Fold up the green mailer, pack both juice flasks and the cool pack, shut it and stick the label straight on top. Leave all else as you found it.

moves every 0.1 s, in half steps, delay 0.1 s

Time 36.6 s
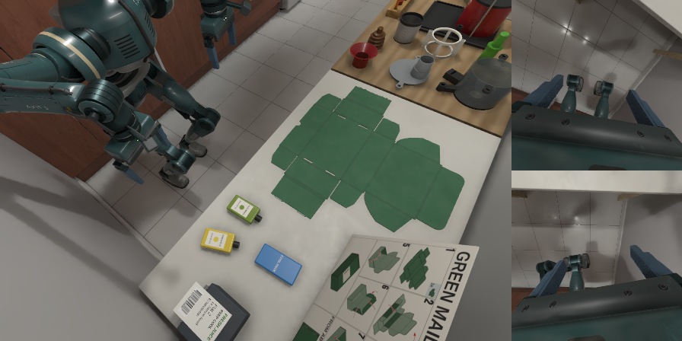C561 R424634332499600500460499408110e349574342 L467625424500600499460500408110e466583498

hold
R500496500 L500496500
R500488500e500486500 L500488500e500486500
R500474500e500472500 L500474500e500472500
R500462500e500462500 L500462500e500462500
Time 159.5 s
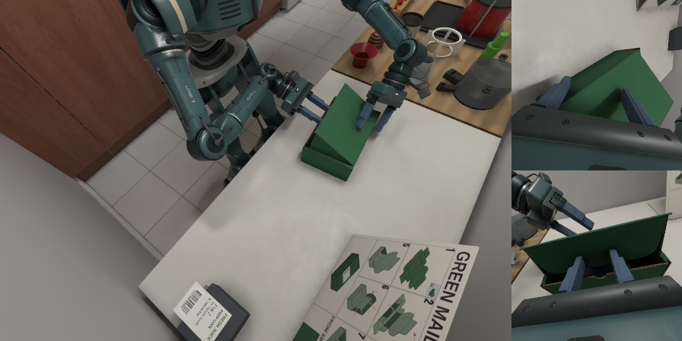C561 R542652377579534449446500416045e459629342 L575656368463577448421444475087e574610469

R492508504 L499522502
R496502502 L500520500
R500500500
R501500498
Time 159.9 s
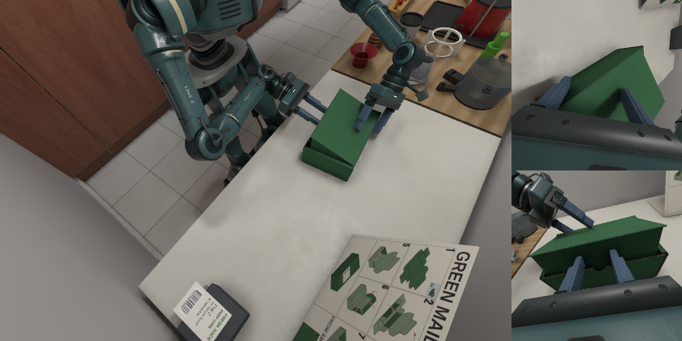C561 R540654378579534449446500416045e458630343 L574658368462577448421444475088e573611468

L499512502
hold
R498500499500500500483
R484494492496500505500 L499516502
R463488482491500508500e482486478 L499522502
R442482467484498510500e468476463 L499526502
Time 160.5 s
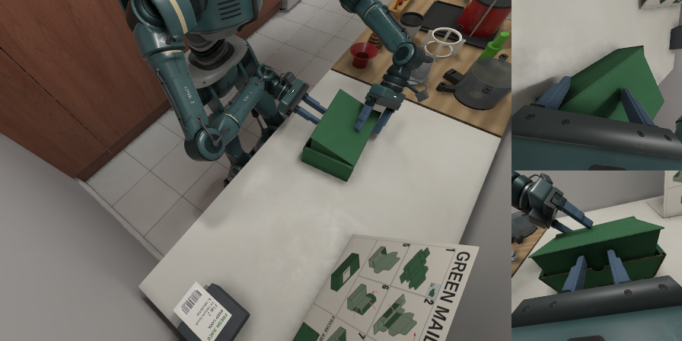C561 R539653378579534449446498416033e457630342 L574659368462577448421444475088e573612468

R430482453479498513500e452470455 L500528503
R431492435477498515500e439464452 L500530503
R436502424477498515500e432454451 L500528503
R437508419476500516500e429448454 L499524502
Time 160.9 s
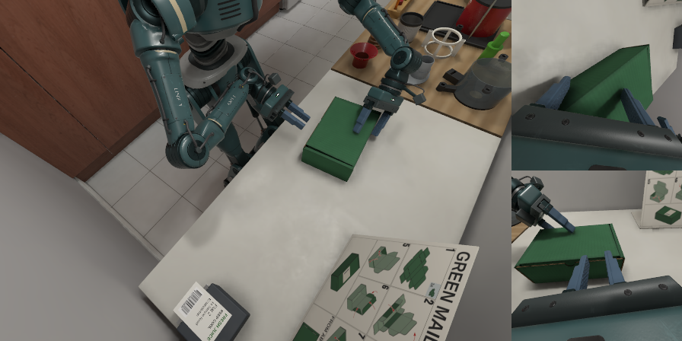C561 R527650370577534446448483416028e447623332 L574661368462577448420445476088e572613468

R440508419476500516500e427446463 L499524502
R441508420477498515500e425444469
R441508420477498515500e425442474 L500518503507500495500
R440508419474498515500e426442483 L503494500513492490500
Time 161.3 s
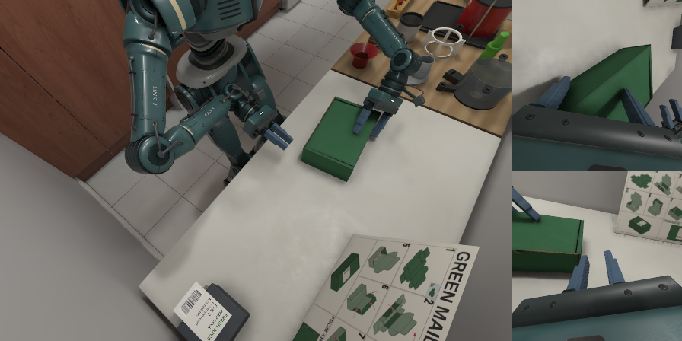C561 R511651350573532440454460421028e430611324 L574663368461576447421443476089e572613468

R441506417474498515500e428440490 L504466498520484488500
R440506419476500516500 L504446495521478487500
R439506421476500516500 L500444497523476485500
R439508421474498515500 L494458501523476488500
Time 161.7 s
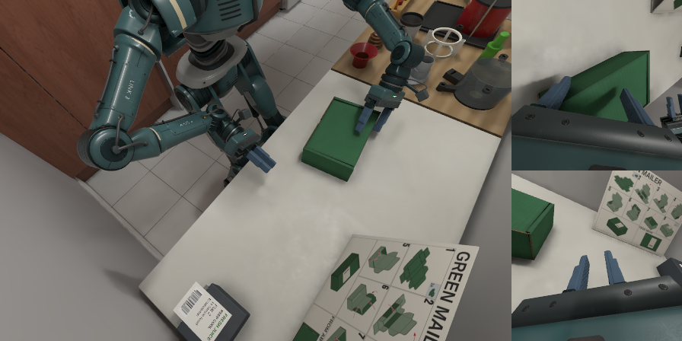C561 R497652332571529436461440430028e414598321 L575656368471584454421452462087e575608467

R438508418474498515500 L488470498525476489500
R439508421476498516500 L487476500525476489500
R440508422476498516500 L486478501523476488500
R440508419473500517500 L486478501523476488500
